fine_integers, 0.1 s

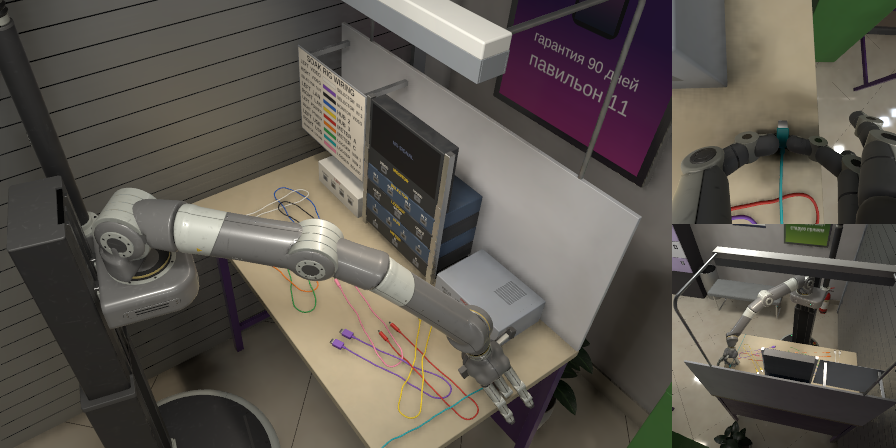R 801 -354 11, 38 -4 -92, 14 -99 9, 8, tips 0 -18 158, 30 94 176, 0 13 160, -30 95 176. Camera 146 -994 1338, 25 68 -69, 94 -35 0
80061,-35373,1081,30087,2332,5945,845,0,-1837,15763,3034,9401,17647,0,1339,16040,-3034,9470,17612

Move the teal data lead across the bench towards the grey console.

80112,-35387,1107,30054,2314,6004,0,0,-1488,15616,3034,9561,17539,0,928,15820,-3034,9579,17581
